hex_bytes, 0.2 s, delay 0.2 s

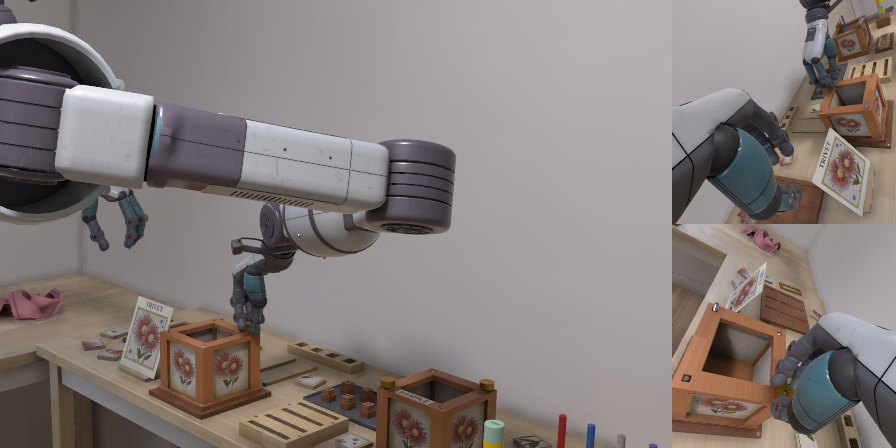R -155 502 1628, -1 100 1, -46 -1 89, 12, tips 22 43 152, 34 74 154, 8 76 154. L -463 381 1822, 17 98 -1, -98 17 7, 36, tips 22 -30 153, 34 -86 155, 9 -86 154. Base. Camera 652, 0 18 98, 100 -2 0

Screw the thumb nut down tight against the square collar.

80880180280E7DFB7CFFF800800800800800800800800800800800800800800800B1A800800800800800800800800800800800800
